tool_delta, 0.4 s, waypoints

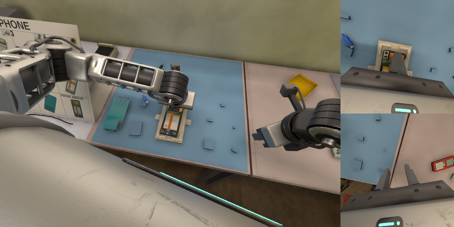R 275 408 168, 6 95 30, 94 -15 29, 40. L 28 470 309, 9 93 36, 97 -1 -23, 0. Base. Head 22 60. Camera 502, 0 87 50, 100 0 0

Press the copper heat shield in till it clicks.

R500500500 L491498516 B500500500 E499500
